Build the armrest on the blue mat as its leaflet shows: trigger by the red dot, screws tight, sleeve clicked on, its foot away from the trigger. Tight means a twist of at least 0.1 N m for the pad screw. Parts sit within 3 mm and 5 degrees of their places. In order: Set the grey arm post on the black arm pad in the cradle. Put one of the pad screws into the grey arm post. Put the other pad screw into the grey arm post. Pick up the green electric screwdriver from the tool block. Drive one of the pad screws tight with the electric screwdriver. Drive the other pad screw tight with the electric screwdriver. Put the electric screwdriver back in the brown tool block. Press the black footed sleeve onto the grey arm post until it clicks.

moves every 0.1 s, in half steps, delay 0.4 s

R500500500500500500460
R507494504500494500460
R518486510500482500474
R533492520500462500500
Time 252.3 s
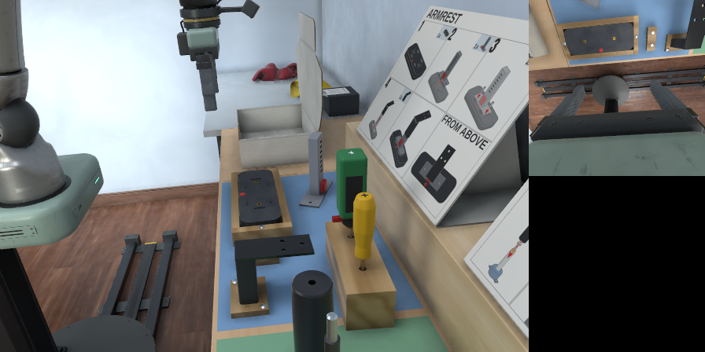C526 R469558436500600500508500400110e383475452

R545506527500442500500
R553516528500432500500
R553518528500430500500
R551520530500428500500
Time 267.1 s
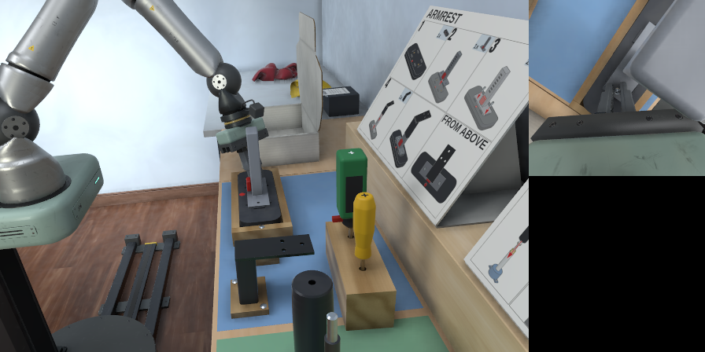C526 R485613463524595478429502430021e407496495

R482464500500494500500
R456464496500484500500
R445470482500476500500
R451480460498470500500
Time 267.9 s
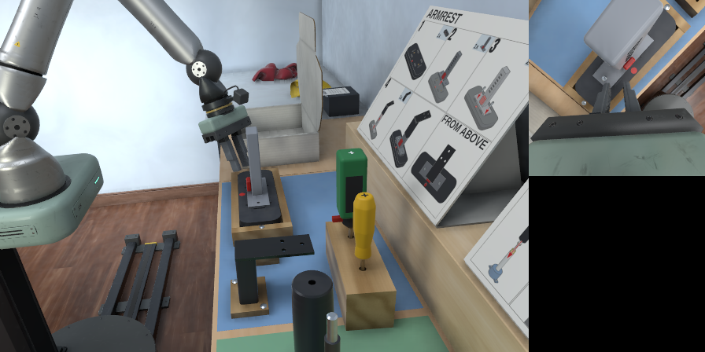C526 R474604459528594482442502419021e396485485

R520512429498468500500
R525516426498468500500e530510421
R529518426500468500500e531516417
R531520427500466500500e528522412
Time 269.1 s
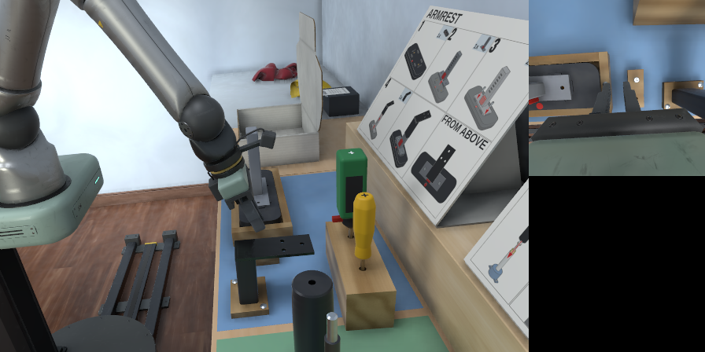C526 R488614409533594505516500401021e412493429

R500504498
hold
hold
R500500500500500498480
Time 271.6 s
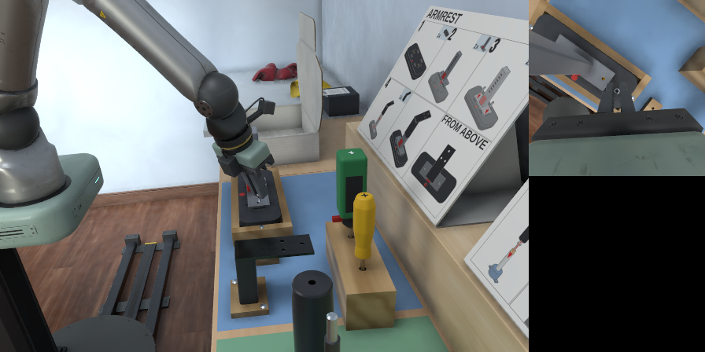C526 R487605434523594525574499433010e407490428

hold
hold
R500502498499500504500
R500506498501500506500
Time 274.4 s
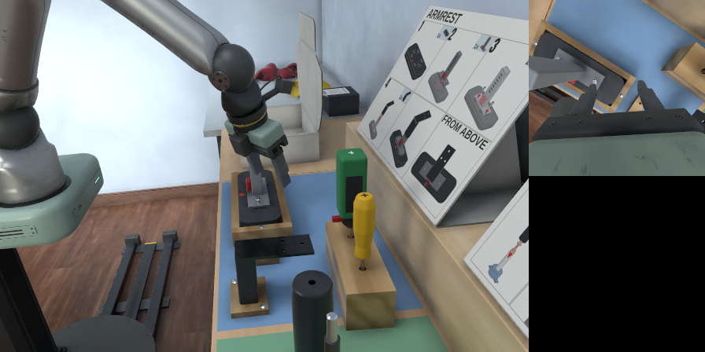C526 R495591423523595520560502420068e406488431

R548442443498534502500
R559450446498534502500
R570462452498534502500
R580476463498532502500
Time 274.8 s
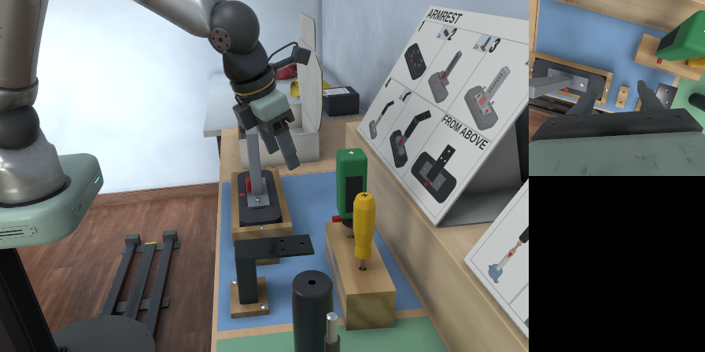C526 R502575409527596511535501406068e407488432

R572494473498524500500
R549508484498514500500
R525510491
hold
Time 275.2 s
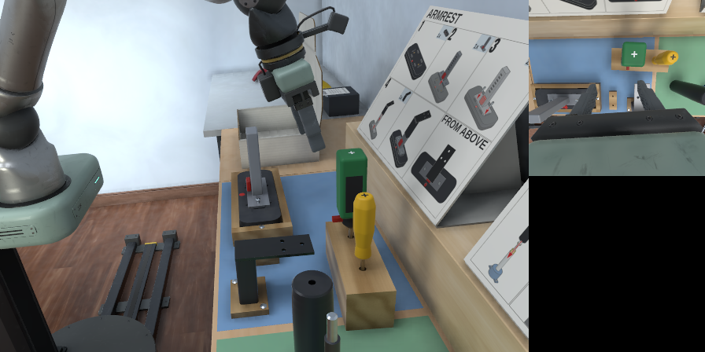C526 R515565397527596503509500400068e419498431

R500500498500500498500
R500500500
hold
R504506501
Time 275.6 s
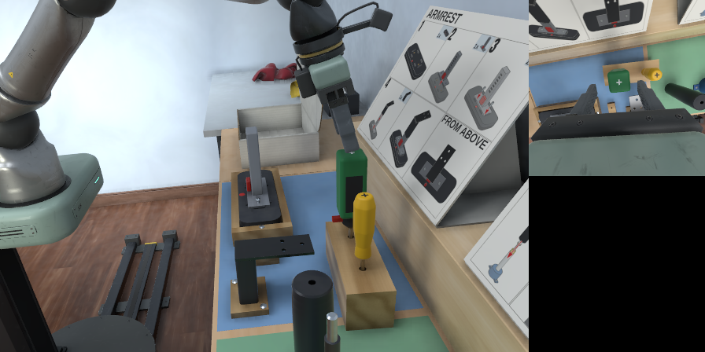C526 R525566394527596499500499400068e425505429

R511512496500498500500
R515528495500496500500
R511548496500496500500
R504562499
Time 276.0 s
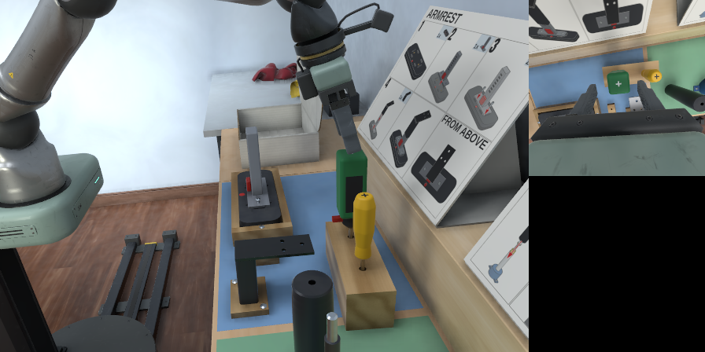C526 R525566394528596499499500400068e425505429

R502564500
R500556500
R500540500
R500522500
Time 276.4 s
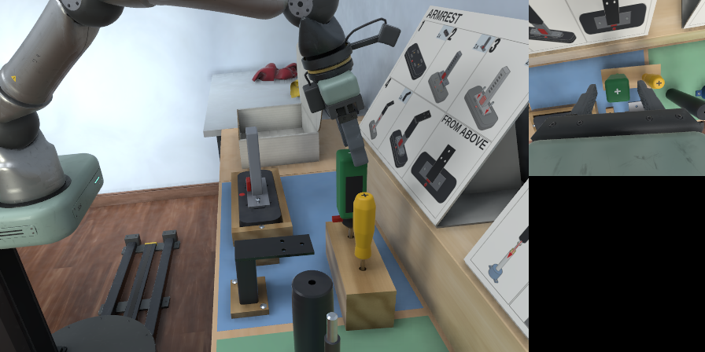C526 R527574393527596500502500400068e428509428

hold
hold
hold
R500500500
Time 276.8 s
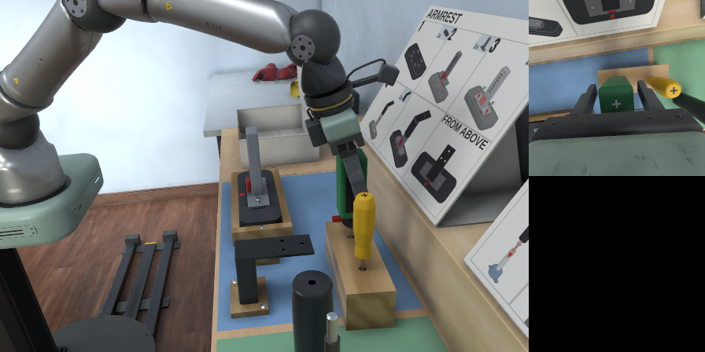C526 R527585393528596500502500400068e429511427

R500500500502500500460
R500500500502500500460
R500500500500500500460
R500500500500500500490
R500498500500500500490
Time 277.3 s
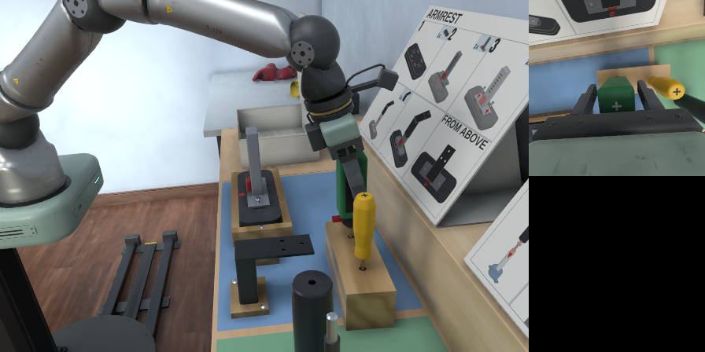C526 R527586393528596500502500400068e429511427

R500482500500500500490
R500460500
R498432500
R498414502
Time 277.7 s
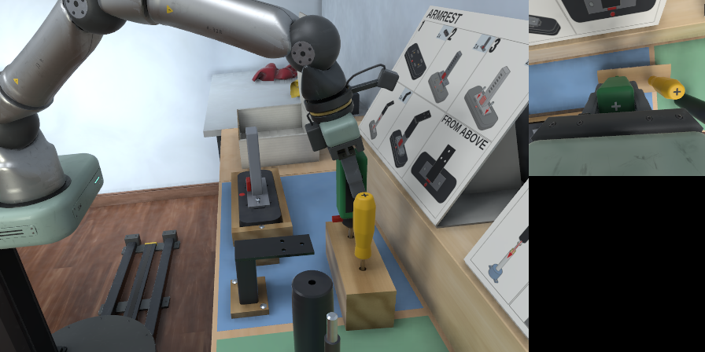C526 R527585393527596501502500400042e429511427

R492422508
R481444520500498500500
R460468542
R443488563500498500500
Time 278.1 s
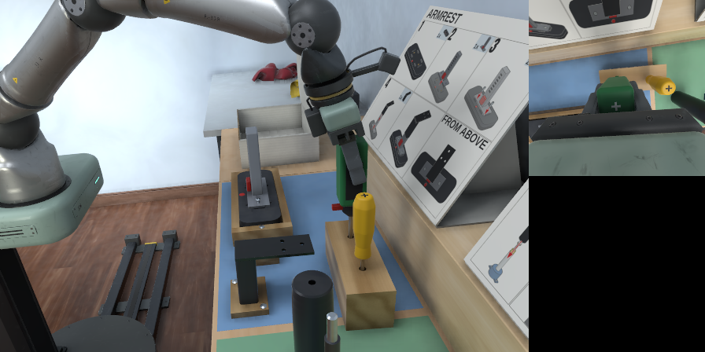C526 R527575393527596501502500400042e428509428

R432496575
R429500578500498502500
R429500578500496502500
R429500578502496502500
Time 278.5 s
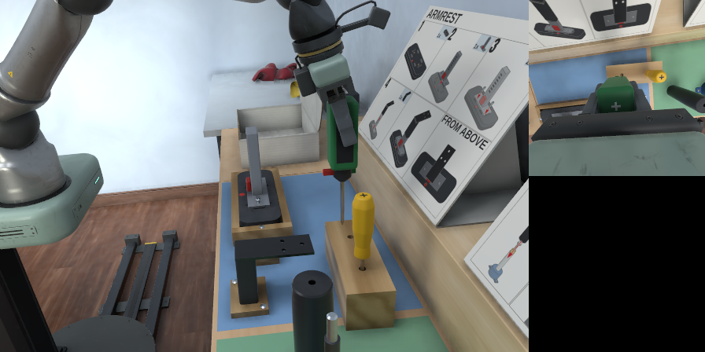C526 R521565400528596501503500400042e419497434

R428500576
R430500577500498502500
R437506572500496502500
R445514562
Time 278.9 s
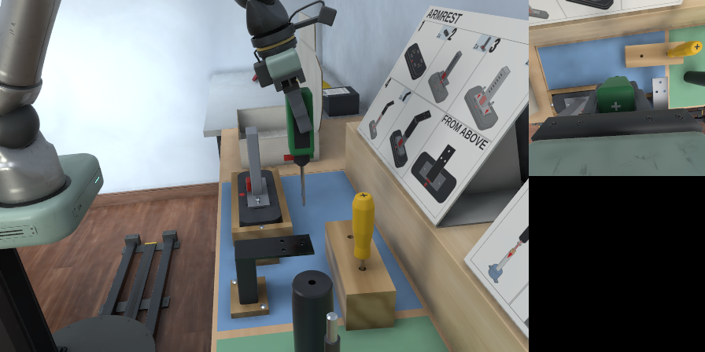C526 R505565418527596501505500400042e404484443

R465524537
R484526517
R495518503
hold
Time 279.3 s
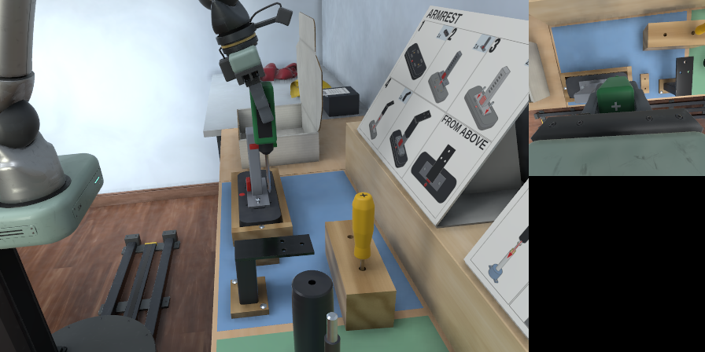C526 R491567434527596502507500400042e391477450

R500498500
hold
hold
R502504500
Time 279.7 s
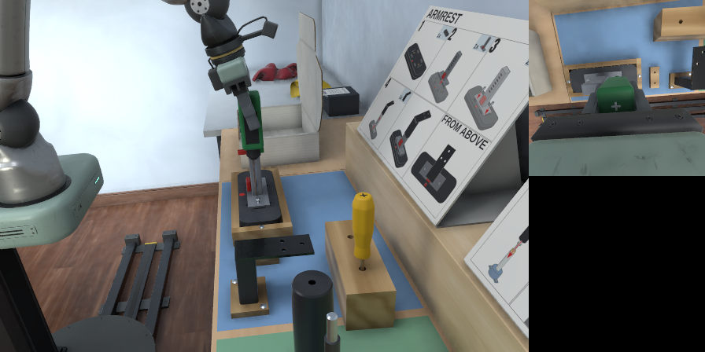C526 R487571438526596502507500400042e390477450

R502508502
R502510502
R500510500
R500510500
R500512500
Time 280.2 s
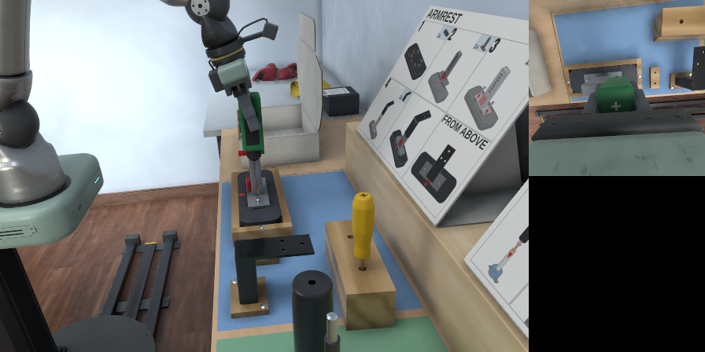C526 R487572438526596502507500400042e391477450

hold
hold
R500512500
hold
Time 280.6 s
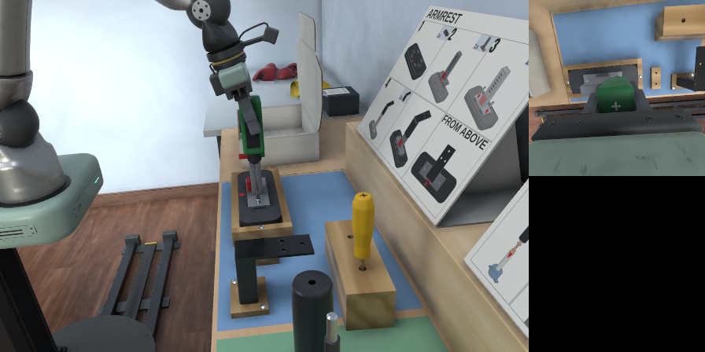C526 R487574438526596502507500400042e392478450

R500512500
R500514500
hold
hold
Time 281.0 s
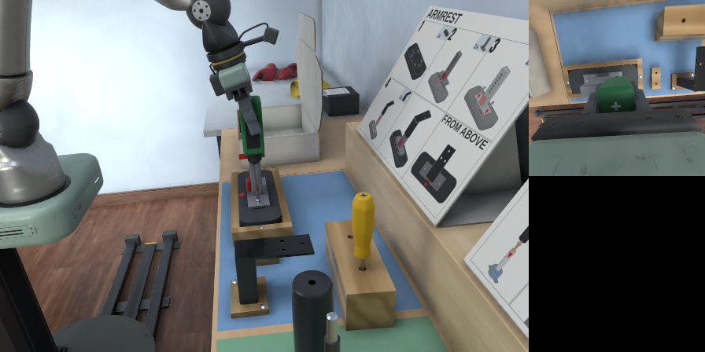C526 R487574438526596502507500400042e392478450

hold
hold
hold
R500512500
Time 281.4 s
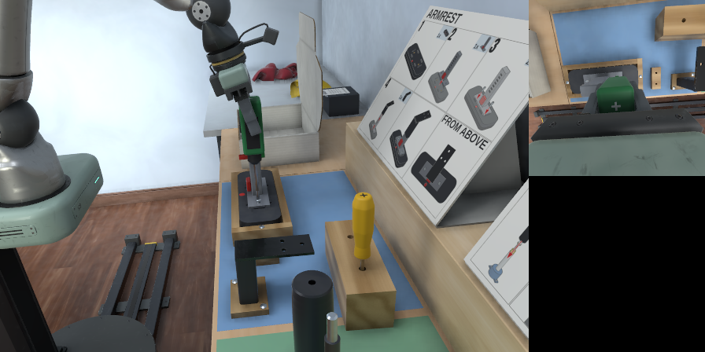C526 R487574438526596502507500400042e392478450

hold
R500512500
hold
R500512500
